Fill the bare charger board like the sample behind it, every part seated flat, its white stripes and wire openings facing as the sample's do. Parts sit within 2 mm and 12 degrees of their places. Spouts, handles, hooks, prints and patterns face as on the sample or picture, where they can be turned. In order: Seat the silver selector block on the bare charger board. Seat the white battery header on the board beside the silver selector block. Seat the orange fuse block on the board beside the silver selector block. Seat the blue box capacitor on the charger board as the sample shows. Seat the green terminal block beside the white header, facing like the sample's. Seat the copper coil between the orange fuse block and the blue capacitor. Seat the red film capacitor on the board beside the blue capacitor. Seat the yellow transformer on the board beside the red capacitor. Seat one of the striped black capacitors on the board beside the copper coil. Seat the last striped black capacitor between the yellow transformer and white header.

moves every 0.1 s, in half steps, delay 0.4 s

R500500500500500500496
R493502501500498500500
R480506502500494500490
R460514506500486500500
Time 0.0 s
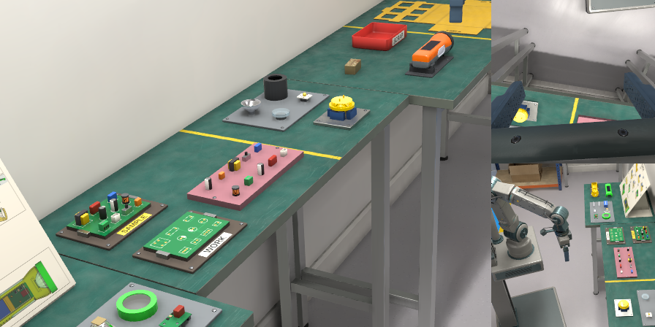C525 R586598603500600499473499404110e639517536

R440522510500478500487
R421530514500470500500
R406536514500466500487
R398540515501464501500
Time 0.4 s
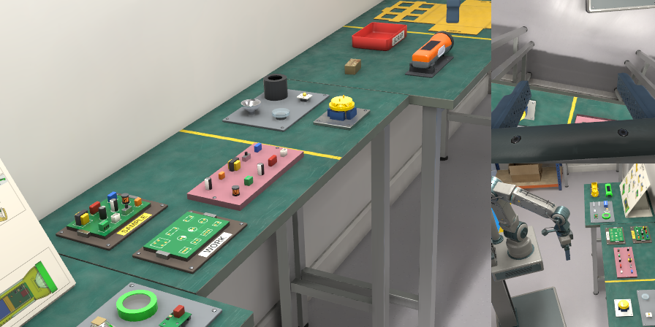C525 R584599603500600499475499403096e639517538

R397542513501464501487
R400544514501464501500
R400544514500464500486
R401546515500464500500
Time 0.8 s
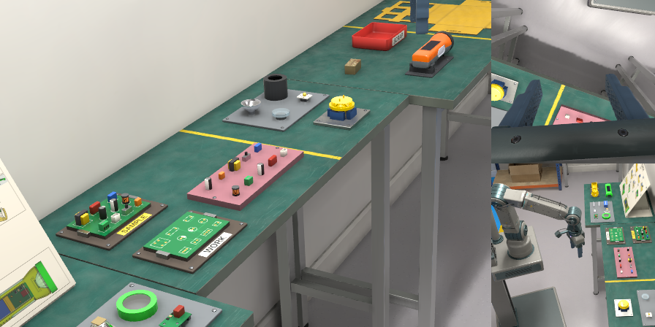C525 R568605606500600499496499400070e635521552

R401548515501464501487
R403550514501464501500
R403552514501462501492
R406554514501462501500e421560546
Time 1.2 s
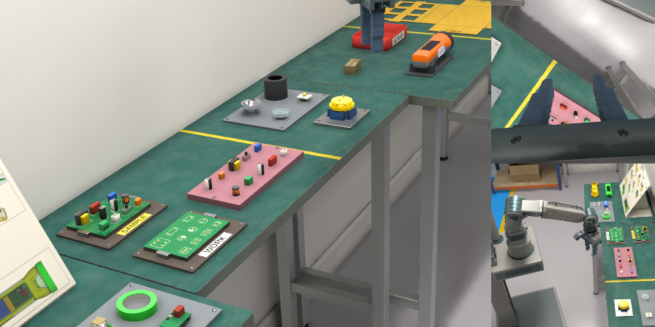C525 R547614609500600499522499402043e626530571

R408556514501464501500
R410558513503464500500
R413564513503464500500
R416568513501464501500
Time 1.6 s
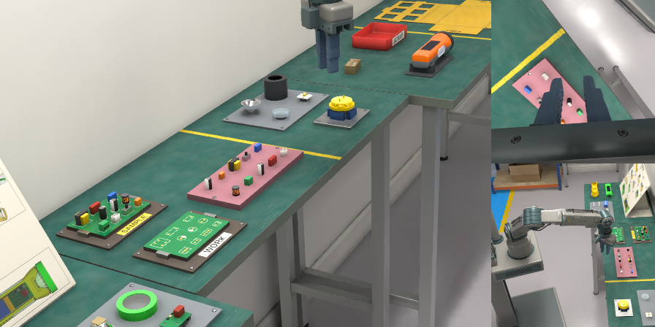C525 R527625611500600499547499412022e611543585

R421574514500464500500
R431572513500466500500
R444568509501470501500
R463552506501478501500
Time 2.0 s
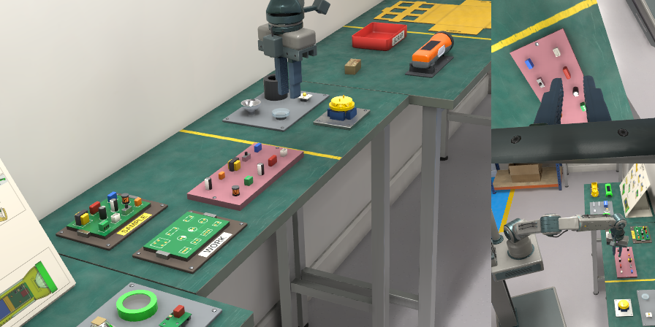C525 R509637614501600500568500426022e595556592

R477536504501486501500
R489520502501492501500
hold
R500500500
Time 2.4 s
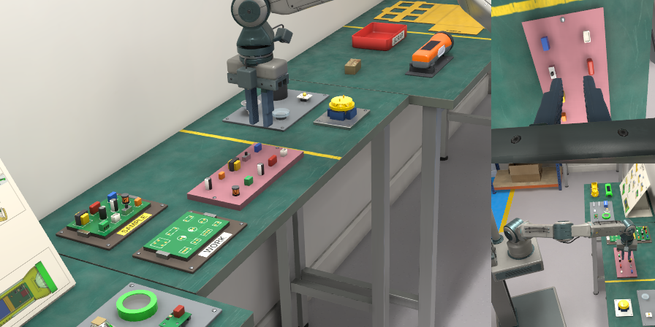C525 R496652615501600500583499444022e580572595

hold
hold
R491508502
R478520509
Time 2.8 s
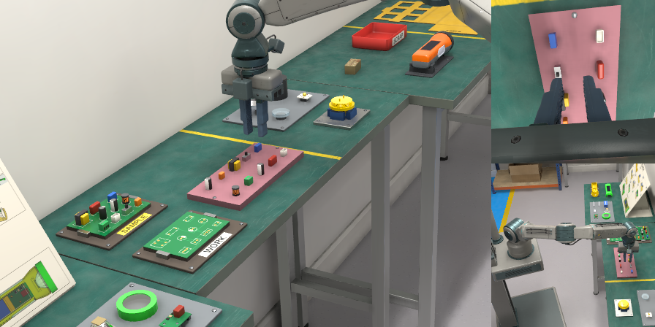C525 R494656616500600500585500448022e577576595

R471536510
R475546508500498500500
R486548505
R496544504500500500500
R499532501
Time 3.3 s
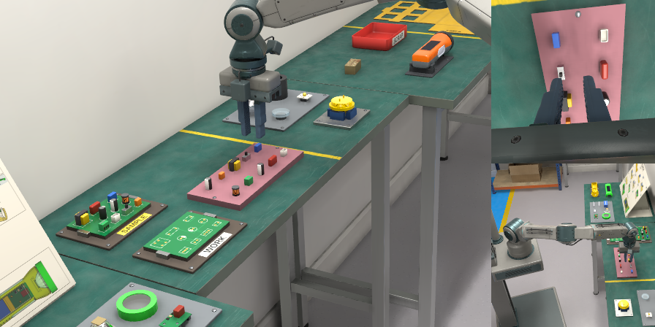C525 R492657616500600500585500448022e575578595

R500518500500500500478
R500508500
hold
R500504500
